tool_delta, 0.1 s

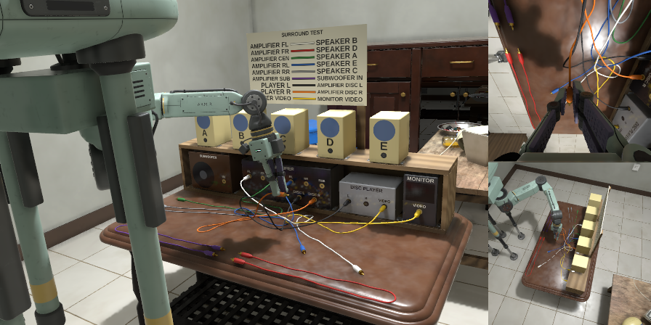R 60 416 1150, 19 97 -13, 54 0 84, 10. Base. Camera 562, -2 28 96, 100 8 0

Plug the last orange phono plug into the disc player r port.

R468522505493499469490 B500500500
